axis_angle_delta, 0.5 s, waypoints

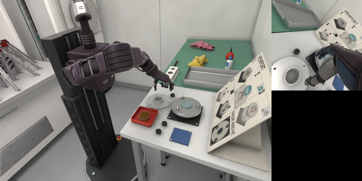R 402 88 962, 1 0 -100, 94 35 0, 67, tips 12 -1 105, 20 79 105, 5 79 105, -9 34 56, -18 32 50. Base. Camera 647 -600 1432, -43 72 -54, 88 46 -10

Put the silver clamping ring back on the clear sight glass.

position: -3.4 1.0 -3.3; rotation: -0.47 0.77 -0.43 0.6; gripper: 6.7; thumb: 0.0 -0.1 0.0; index: 0.0 0.1 0.0; middle: 0.0 0.0 0.0; ring: 0.0 0.0 0.0; little: 0.1 0.0 -0.1
base: 0.0 0.0 0.0
